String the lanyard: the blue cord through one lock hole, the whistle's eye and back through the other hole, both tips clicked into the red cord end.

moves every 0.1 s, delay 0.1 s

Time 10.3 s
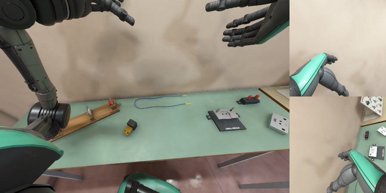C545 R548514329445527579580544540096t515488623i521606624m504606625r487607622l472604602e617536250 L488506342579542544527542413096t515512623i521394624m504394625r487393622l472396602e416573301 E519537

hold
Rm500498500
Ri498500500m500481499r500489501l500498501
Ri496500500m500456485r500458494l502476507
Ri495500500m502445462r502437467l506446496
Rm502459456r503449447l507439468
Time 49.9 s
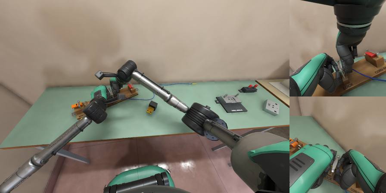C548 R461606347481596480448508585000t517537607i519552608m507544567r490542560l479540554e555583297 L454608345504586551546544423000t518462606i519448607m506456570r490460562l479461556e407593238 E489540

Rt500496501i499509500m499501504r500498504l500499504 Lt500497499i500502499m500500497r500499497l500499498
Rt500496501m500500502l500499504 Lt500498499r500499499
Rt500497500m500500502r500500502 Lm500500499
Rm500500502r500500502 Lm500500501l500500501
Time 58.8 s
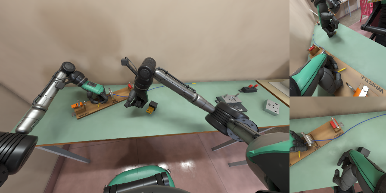C548 R485599319445568452533571562005t517532607i518561608m506544574r490540566l479539559e577580297 L441616336502597477400500493004t518467606i518439608m506456574r490459566l478461559e413578267 E489540

L501503499
hold
L501502499t500496501i500505501
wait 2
Lt500498500i501505500
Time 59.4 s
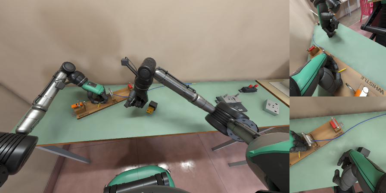C548 R485599319445568452533571562005t517532607i518561608m506544574r490540566l479539559e576580297 L441616336502597478400500493000t518465606i518442608m506456574r490459566l478461559e413578267 E489540

L499502499i501505500
L499501500t500498500i501505500
L500501500t500498501
Lt500501499i500501499
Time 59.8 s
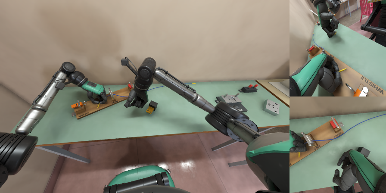C548 R485599319445568452533571562005t517532607i518561608m506544574r490540566l479539559e576580297 L441616336502597478400500493000t518463606i519447608m506456574r490459566l478461559e413578267 E489540

L500502499t500497498i500505497m500500498r500500498l501500498
Lt500496498m500500497r500500497
Li501505498m500500497l501500497
L499501500m500500497r500500497
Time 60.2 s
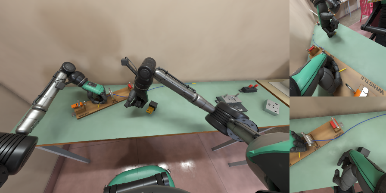C548 R485599319445568452533571562005t517532607i518561608m506544574r490540566l479539559e576580297 L441616336502597477400500493000t518463606i519448608m507456572r490459564l479461558e413578267 E489540

Lm500500497r500500497l501500497
hold
Li501505497m500500497r500500497l500500498
R495501500499501500500 L499498500m500500497l500500498
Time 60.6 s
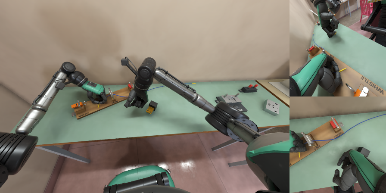C548 R485599319445568452533571562005t517532607i518561608m506544574r490540566l479539559e576580297 L441616336502597477400500493000t518463606i519448608m507456569r490460561l479461555e413578267 E489540

R486502501498504501500 L499492499
R476503502498507501500 L497487501499498502500m500500497r500499498l500499498
R469503502497509502500 L493487504498494506500t500497499i500503498m500499498l500499499
R466504502496509502500 L489489507497490510500t500498499m500499500r499498500l500499500
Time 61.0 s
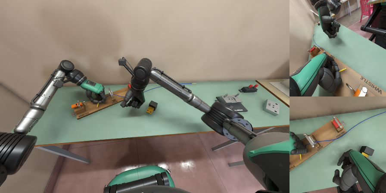C549 R481599320443567452535572560005t517532607i518561608m506544574r490540566l479539559e572581297 L441614336502597477400500492000t518463606i519448608m507456566r490460559l479461553e413578267 E489540

R465504502496509502500 L486491510496488513500m500500502r499499501l500499502
R465504503497510503500 L485492510495487515500m500501503r500500502l500500502
R466504502497510503500e475498502 L486493510495487515500
R466504502496510502500e479492506 L486494508495487515500
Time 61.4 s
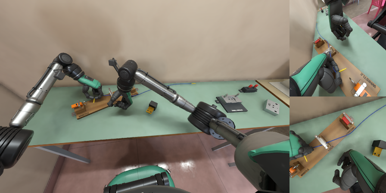C548 R465601321435562457540577550005t517532607i518561608m506544574r490540566l479539559e559582298 L435610339490595471404484478000t518463606i519448608m507456566r490458559l478459553e412573270 E489540

R466504502496510502500e478491505 L486495506494488515500
R466505502496510503500e475496501 L487497503494489516500
R465504502497510503500 L487498502494490516500
R465504502497510503500 L488500499493491514500
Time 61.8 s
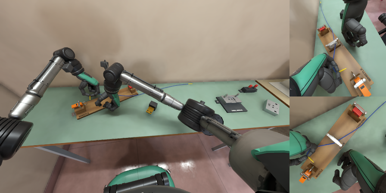C548 R448603322426557464544582538005t517532607i518561608m506544574r490540566l479539559e549579299 L428607342474587458418458462000t518463606i519448608m507457567r490459560l478460554e413568274 E489540

R465503502496510503500 L488500496491493512500
R470503502496509502500e478490501 L490502494492496509500
R477502501498507501500e486486506 L493502495494498506500
R486502501499504501500e493489505 L496502496496499503500
